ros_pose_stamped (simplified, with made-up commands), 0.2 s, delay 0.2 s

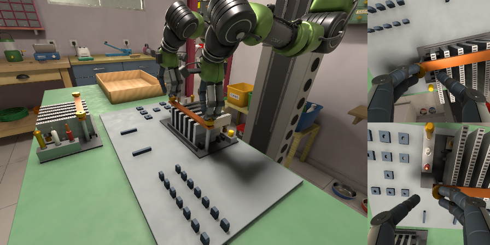R 518 -74 148, 0 1 -100, -18 98 1, 32, tips 0 -24 146, 12 26 148, -12 25 147. L 507 141 147, 0 1 -100, -29 -96 -1, 31, tips 0 23 146, 12 -24 147, -12 -25 147. Base. Camera 804 479 348, -48 -74 -47, -85 53 2
right_pose: {position: {x: 0.5176, y: -0.0737, z: 0.1479}, orientation: {x: -0.090, y: 0.996, z: 0.006, w: 0.002}}
right_gripper: {position: 0.0324}
right_thumb: {thumb_x: 0.0000, thumb_y: -0.0240, thumb_z: 0.1458}
right_index: {index_x: 0.0115, index_y: 0.0262, index_z: 0.1482}
right_middle: {middle_x: -0.0115, middle_y: 0.0247, middle_z: 0.1473}
left_pose: {position: {x: 0.5068, y: 0.1412, z: 0.1474}, orientation: {x: -0.989, y: 0.149, z: -0.001, w: 0.006}}
left_gripper: {position: 0.0311}
left_thumb: {thumb_x: 0.0000, thumb_y: 0.0233, thumb_z: 0.1460}
left_index: {index_x: 0.0115, index_y: -0.0243, index_z: 0.1473}
left_middle: {middle_x: -0.0115, middle_y: -0.0255, middle_z: 0.1473}
base: {forward: 0.0000, left: 0.0000, turn_left: 0.000}

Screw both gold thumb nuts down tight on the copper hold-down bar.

right_pose: {position: {x: 0.5309, y: -0.0609, z: 0.1502}, orientation: {x: -0.564, y: 0.826, z: 0.003, w: 0.002}}
right_gripper: {position: 0.0304}
right_thumb: {thumb_x: 0.0000, thumb_y: -0.0239, thumb_z: 0.1458}
right_index: {index_x: 0.0115, index_y: 0.0235, index_z: 0.1469}
right_middle: {middle_x: -0.0115, middle_y: 0.0234, middle_z: 0.1472}
left_pose: {position: {x: 0.5243, y: 0.1452, z: 0.1496}, orientation: {x: -0.940, y: -0.342, z: 0.001, w: 0.001}}
left_gripper: {position: 0.0289}
left_thumb: {thumb_x: 0.0000, thumb_y: 0.0230, thumb_z: 0.1460}
left_index: {index_x: 0.0115, index_y: -0.0231, index_z: 0.1472}
left_middle: {middle_x: -0.0115, middle_y: -0.0233, middle_z: 0.1468}
